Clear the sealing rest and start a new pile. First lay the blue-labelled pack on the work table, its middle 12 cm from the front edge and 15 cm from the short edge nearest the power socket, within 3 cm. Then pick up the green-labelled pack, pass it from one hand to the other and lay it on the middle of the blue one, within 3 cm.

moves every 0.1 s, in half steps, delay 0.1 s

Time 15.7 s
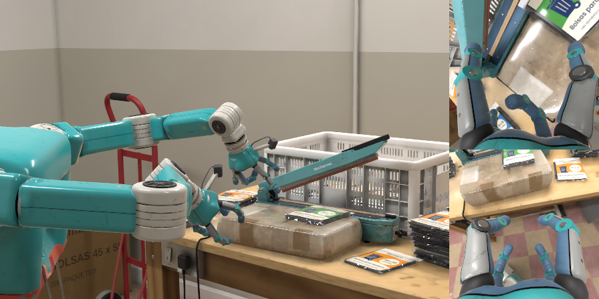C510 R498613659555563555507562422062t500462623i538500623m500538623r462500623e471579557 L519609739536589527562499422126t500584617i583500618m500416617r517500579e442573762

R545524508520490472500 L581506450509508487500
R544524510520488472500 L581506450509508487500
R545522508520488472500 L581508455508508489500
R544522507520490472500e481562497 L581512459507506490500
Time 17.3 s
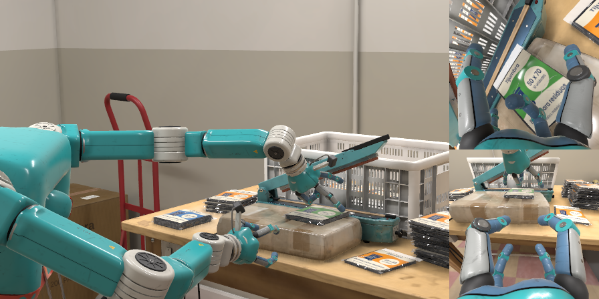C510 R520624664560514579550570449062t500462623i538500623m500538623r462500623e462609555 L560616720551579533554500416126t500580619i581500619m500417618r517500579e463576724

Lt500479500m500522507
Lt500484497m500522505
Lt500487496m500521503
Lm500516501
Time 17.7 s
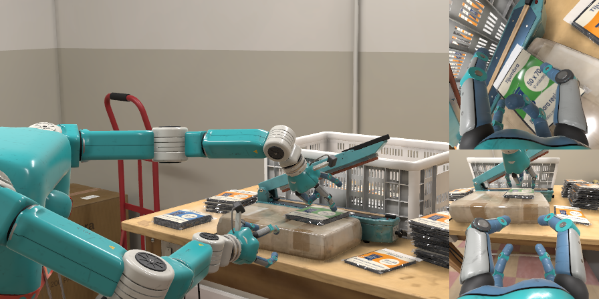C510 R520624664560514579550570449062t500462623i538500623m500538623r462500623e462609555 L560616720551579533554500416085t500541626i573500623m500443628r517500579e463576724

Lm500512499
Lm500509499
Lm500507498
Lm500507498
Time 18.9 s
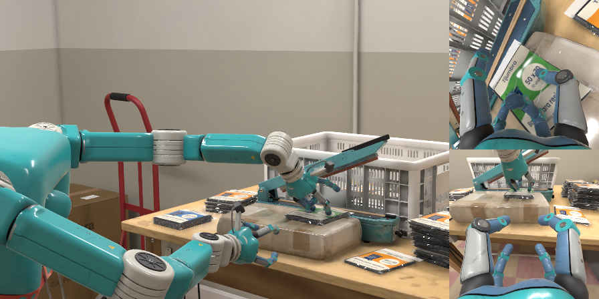C510 R520624664560514579550570449062t500462623i538500623m500538623r462500623e462609555 L559620721553578533553500415048t500533623i573500623m500472623r517500579e463579727

L491500484
L485500474500498500500
L480500465500496500500
L476502456499496502500
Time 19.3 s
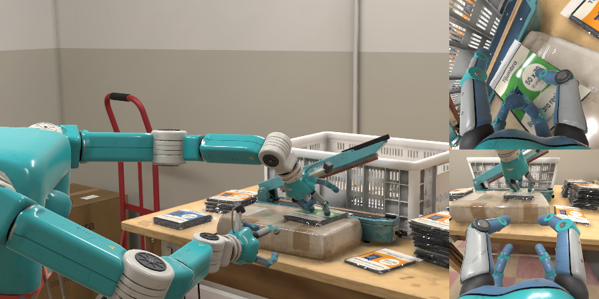C510 R520625664560514579550570449062t500462623i538500623m500538623r462500623e462609555 L557620718552578534554500416048t500533623i573500623m500472623r517500579e462579727

L474502452499496502500
L473500449500494500500
L471500448498494499500
L471500448497494501500
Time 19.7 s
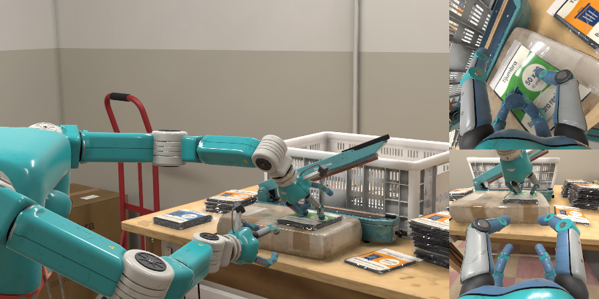C510 R520624664560514579550570449062t500462623i538500623m500538623r462500623e462609555 L552620708551578536557500418048t500532623i573500623m500472623r517500579e463579725

L472502451499494502500
L475502453
L478500461500496500500
L484502471
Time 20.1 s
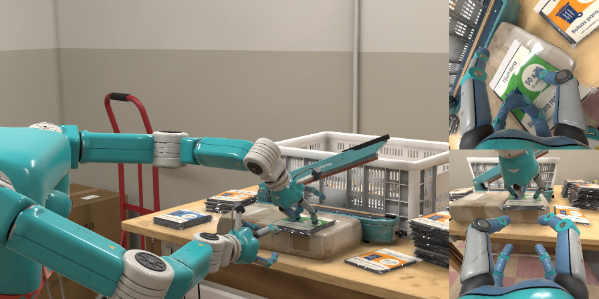C510 R520624664560514579550570449062t500462623i538500623m500538623r462500623e462609555 L547620698550578537560500420048t500532623i573500623m500472623r517500579e463579722

L488502480
L492502489
hold
hold
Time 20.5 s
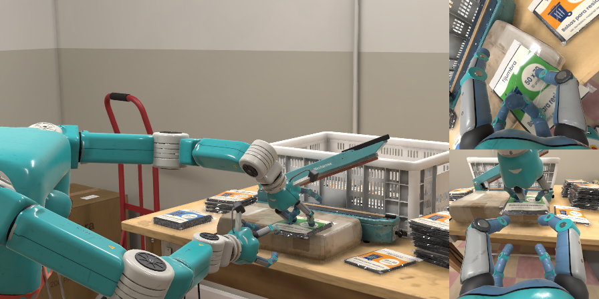C510 R520624664560514579550570449062t500462623i538500623m500538623r462500623e462609555 L545620694550578538561500421048t500532623i573500623m500472623r517500579e464579721

hold
hold
L497480496
L496458498499498502500
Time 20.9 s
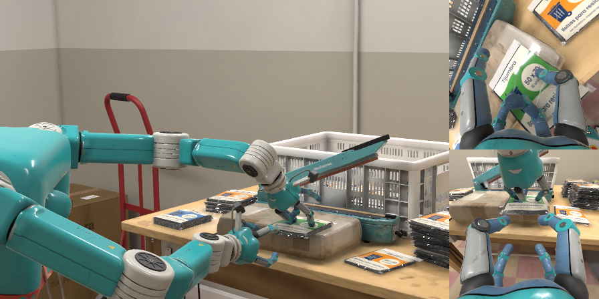C510 R520624664560514579550570449062t500462623i538500623m500538623r462500623e462609555 L545620694550578538561500421048t500532623i573500623m500472623r517500579e464579721

L492436502493494505500
R499496502 L483426507485490510500
R508496511 L477432508481486515500
R517498523 L476444507480484516500
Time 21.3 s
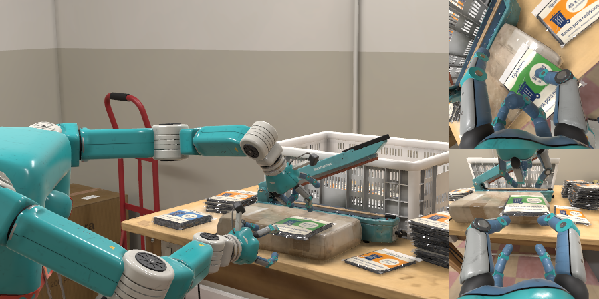C510 R520624664560514579550570449062t500462623i538500623m500538623r462500623e462609555 L544611694546581536563499422048t500533623i573500623m500472623r517500579e464573721

R529498536 L477450508480484516500
R536496544 L477454508480484516500
R532496542501498498500 L480460508484488514500
R526496532 L483468507487490511500
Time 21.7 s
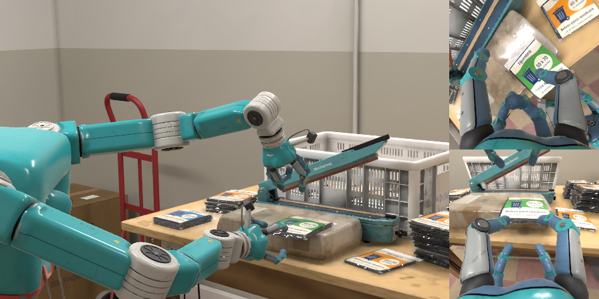C510 R527625671560514579550570449062t500462623i538500623m500538623r462500623e464608564 L538598696530592526573495432048t500533623i573500623m500472623r517500579e464567721

R520498522 L486476504491492509500
R512496516 L490482502493494505500
R504496509
L497494501
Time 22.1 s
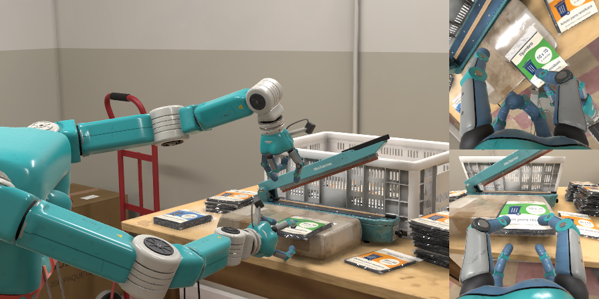C510 R531625677560513579551570450062t500462623i538500623m500538623r462500623e464607572 L535594696523595520577495437048t500533623i573500623m500472623r517500579e464564721

hold
hold
R517498516499502502500t500505500i495500500m500495500r505500500
R532498529499504502500
R529496531t500505500i495500500m500495500r505500500
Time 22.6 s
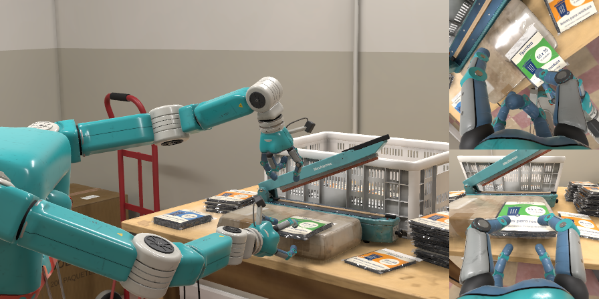C510 R533625678560514579550570449061t500463623i537500623m500537623r463500623e464606575 L535593696523595520578495437048t500533623i573500623m500472623r517500579e464564721

R517496523t500505500i495500500m500495500r505500500
R510496512t500505500i495500500m500495500r505500500
Rt500505500i495500500m500495500r505500500
Rt500505500i495500500m500495500r505500500
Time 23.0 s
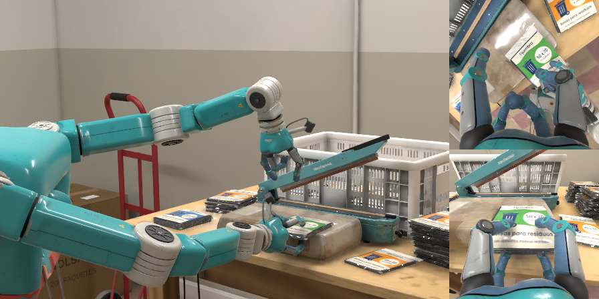C510 R538625683561514578550570449048t500470623i531500623m500531623r469500623e464605584 L535593697523595520578495437048t500533623i573500623m500472623r517500579e464564721

Rt500505500i495500500m500495500r505500500
Rt500505500i495500500m500495500r505500500
Rt500505500i495500500m500495500r505500500 Lt500514500i508500496m500487500
Rt500505500i495500500m500495500r505500500 Lt500526500i510500495m500479502
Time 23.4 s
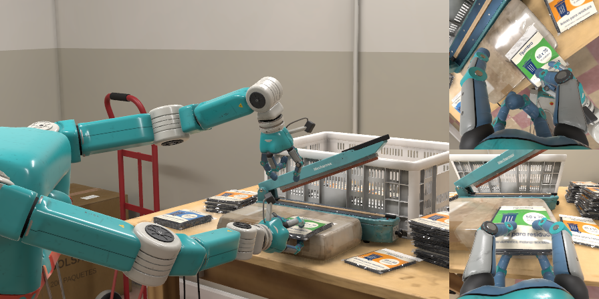C510 R538625683561514578550570449038t500475623i526500623m500526623r474500623e464605584 L535593697523595520578495437048t500533623i573500623m500472623r517500579e464564721

Rt500505500i495500500m500495500r505500500 Lm500479501
Rt500505500i494500500m500494500r506500500 Lt500522498m500479500
Rt500505500i494500500m500494500r506500500 Lt500516498m500479498
Rt500506500i494500500m500494500r506500500 Lt500514498m500479496
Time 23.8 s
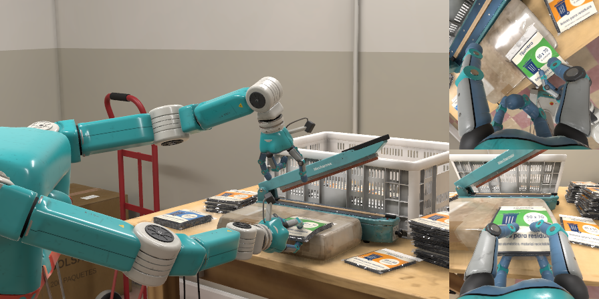C510 R538625683561514578550570449026t500480624i521500624m500520623r480500623e464605584 L535593696523595520578495437094t500558623i582500618m500451625r517500579e464564721

Rt500506499i493500499m500494499r506500499 Lt500511498m500481495
Rt500507499i492500499m500493499r507500499 Lt500510498m500485496
Rt500503499i491500499m500493499r507500499 Lt500510497m500489497
Ri496500498m500493499r507500499 Lt500509497m500492498
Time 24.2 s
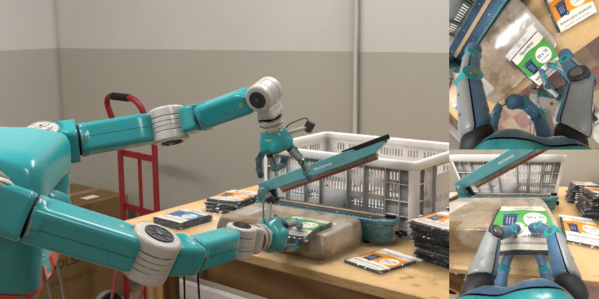C510 R538624683561514578550570449020t500483625i519500625m500517624r483500624e464605584 L535593696523595520578495437126t500574621i583500618m500428621r517500579e464564721

Rm500492499r508500499 Lt500509496m500492497
Rm500491498r509500498 Lt500509495m500493497
Rm500491498r509500498 Lt500506497m500493497
R497498501m500490498r505500498 Lt500503498m500495497
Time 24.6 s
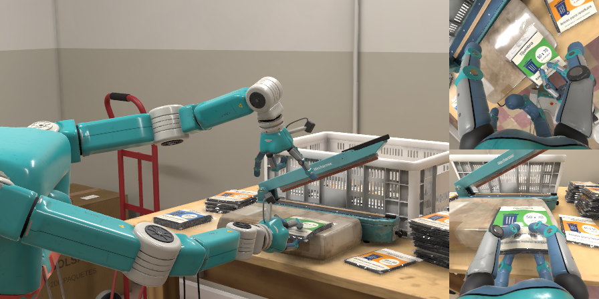C510 R538624683561514578550570449018t500482625i519500625m500514625r486500625e464605584 L535593696523595520578495437126t500586616i583500618m500419618r517500579e464564721

Rt500506497i493500497m500492496r507500496 Lt500499500
Rt500513494i483500492m500483490r517500490 Lm500498499
Rt500519490i474500486m500476483r525500484
Rt500520489i472500484m500474482r527500482
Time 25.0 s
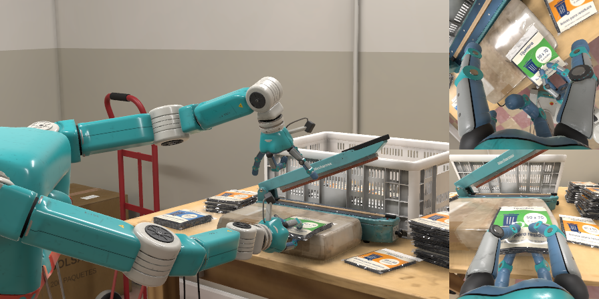C510 R538624683561514578550570449012t500484624i518500624m500509624r489500624e464605584 L535593696523595520578495437126t500587615i583500618m500414615r517500579e464564721

R498496499m500477483
R494488499m500479485 L495496502496496503500
R489476499 L489496503492494507500
R483462498501500498500 L483494507487490511500
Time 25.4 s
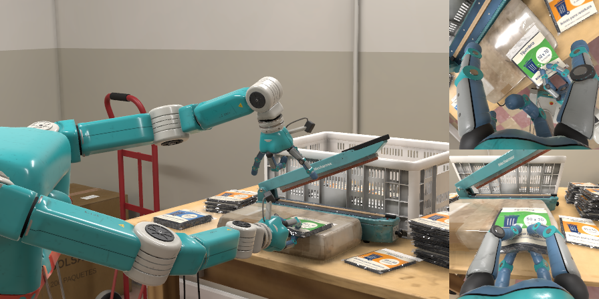C510 R538623683561514578550570449005t500486623i515500623m500504622r492500623e464604583 L535593697522596519578495438126t500587615i583500618m500413615r517500579e464564721

R475450500504498497500 L477494508484486514500
R463446505508496493500i476500485 L475494509480484516500e493492517
R453448511515492490500 L474494511477484517500e493490521
R446458512518492487500 L474492511477482517500e493488521
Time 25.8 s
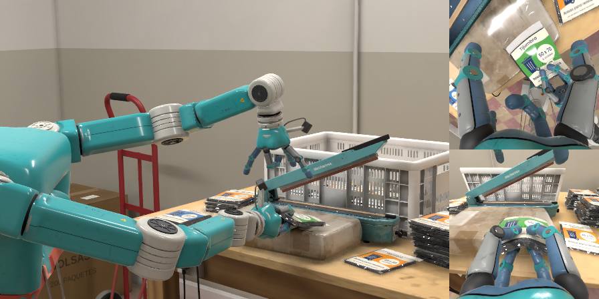C510 R533614684560510579552570452004t500486623i514500623m500503621r492500623e466601578 L530593698511599509584496447126t500587615i583500618m500413615r517500579e463563723

R445466514521492486500 L472494510480482516500e495492522
R452476513518492487500 L477494508482486513500e492496523
R462484512515494490500 L480496508485490510500e493496521
R471490507511496492500 L486496504488492510500e492494514
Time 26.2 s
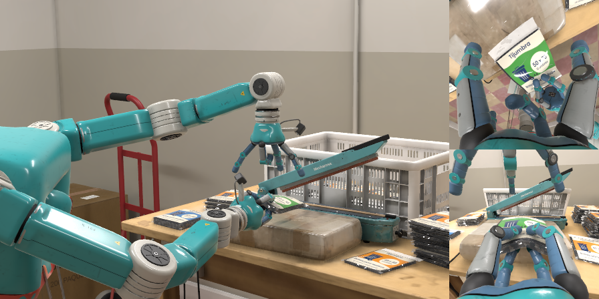C510 R522607687556494583561571464004t500486623i514500622m500503621r492500623e461613577 L525592700499600494591498458126t500587615i583500618m500413615r517500579e462561728

R479492505508496493500 L489496503492494507500e495496509
L495496502
R496498500
hold
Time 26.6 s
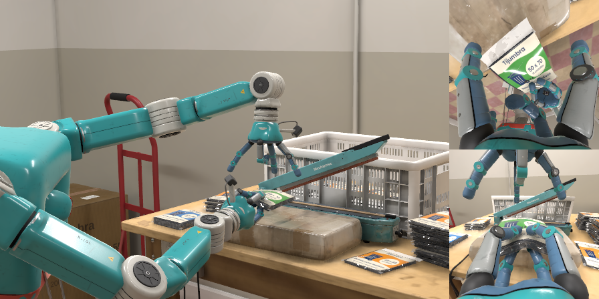C510 R518606688553487584565570470004t500486623i514500623m500503621r492500623e456620579 L523592700494599487593500462126t500587615i583500618m500413615r517500579e461560730

hold
hold
hold
hold
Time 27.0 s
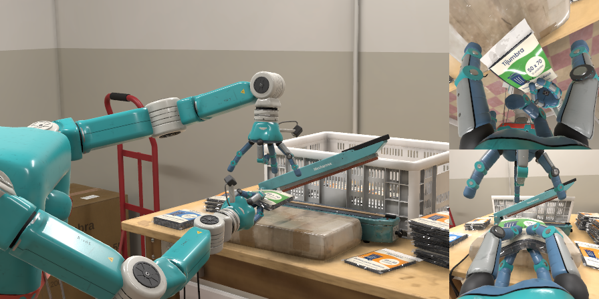C510 R517606688553487584565570470004t500486623i514500623m500503621r492500623e456620579 L523592700494599487592500462126t500587615i583500618m500413615r517500579e461560730

hold
hold
hold
hold
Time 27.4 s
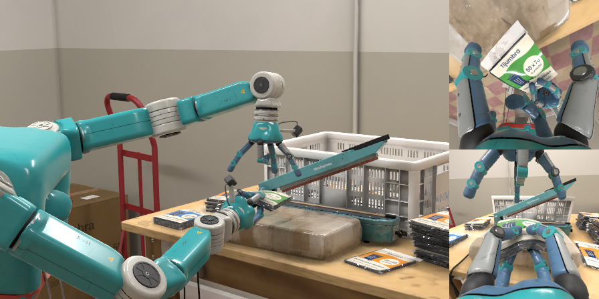C510 R517606688553487584565570470004t500486623i514500623m500504622r492500623e456620579 L523592700494599487592500462126t500587615i583500618m500413615r517500579e461560730

hold
hold
hold
hold
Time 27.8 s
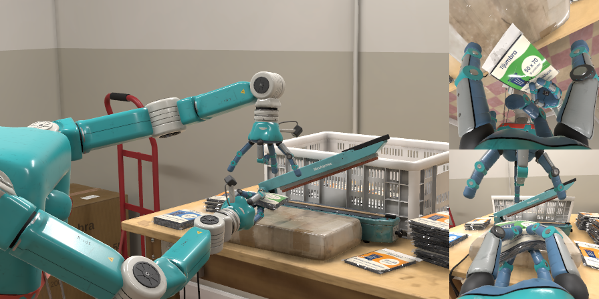C510 R517606688553487584565570470004t500487623i514500623m500504621r492500623e456620579 L523592700494599487592500462126t500587615i583500618m500413615r517500579e461560730

hold
hold
hold
hold
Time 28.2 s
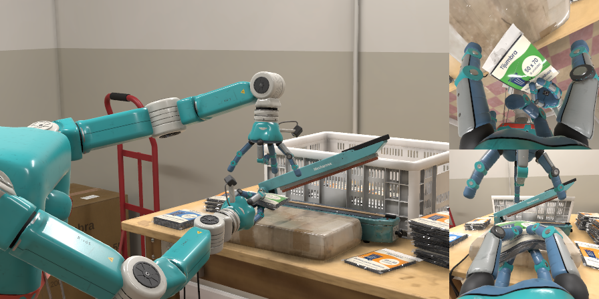C510 R517606688553487584565570470004t500487623i514500623m500504620r492500623e456620579 L523592700494599487592500462126t500587615i583500618m500413615r517500579e461560730

hold
hold
hold
hold
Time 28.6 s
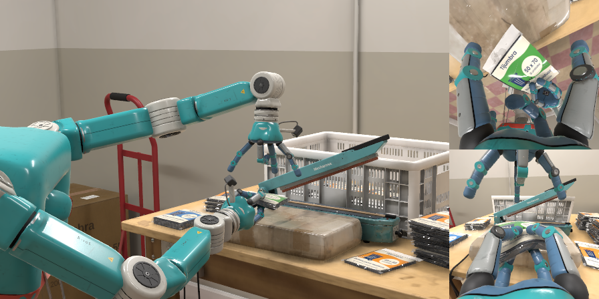C510 R517606688553487584565570470004t500487623i514500623m500504620r492500623e456620579 L523592700494599487592500462126t500587615i583500618m500413615r517500579e461560730

hold
hold
hold
hold
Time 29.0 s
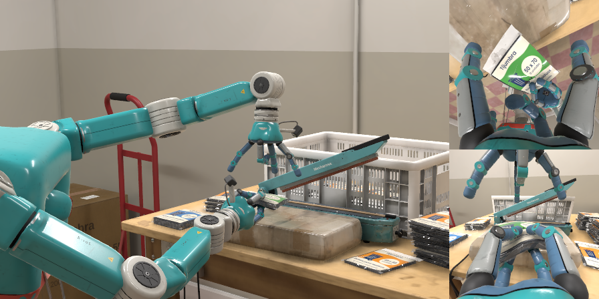C510 R517606688553487584565570470004t500487623i514500623m500504620r492500623e456620579 L523592700494599487592500462126t500587615i583500618m500413615r517500579e461560730

L497510494505504496500
L495526488511510492500
L495538488515514490500
L495542488515514490500
